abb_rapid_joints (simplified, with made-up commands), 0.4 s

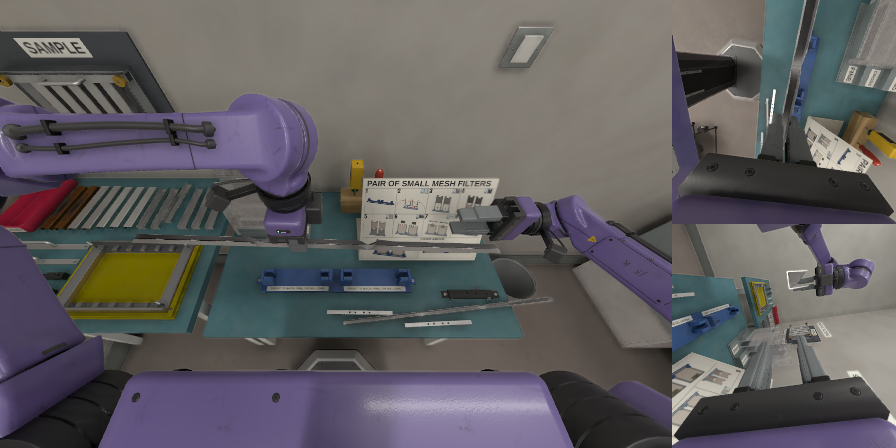R joints 125 97 45 112 16 -87 16, 396 -261 1068, 0 100 -7, -2 7 100, 36. L joints 127 37 84 124 -23 -107 27, 329 67 1100, 0 1 -100, 100 -3 0, 10. Torso joints 744. Base. Head 0 55. Camera 122 0 1450, 57 0 -82, 0 -100 0
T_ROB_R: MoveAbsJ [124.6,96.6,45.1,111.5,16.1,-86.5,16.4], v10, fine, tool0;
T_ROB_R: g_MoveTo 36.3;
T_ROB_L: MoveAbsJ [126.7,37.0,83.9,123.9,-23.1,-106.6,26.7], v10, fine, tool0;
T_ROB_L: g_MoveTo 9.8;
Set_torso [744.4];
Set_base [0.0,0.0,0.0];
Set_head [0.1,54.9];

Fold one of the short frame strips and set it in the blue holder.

T_ROB_R: MoveAbsJ [124.0,94.4,42.5,112.7,20.5,-83.1,11.5], v50, fine, tool0;
T_ROB_L: MoveAbsJ [131.4,44.2,81.9,113.6,-13.5,-120.8,20.0], v300, fine, tool0;
T_ROB_L: g_MoveTo 0.4;
Set_head [0.0,54.9];
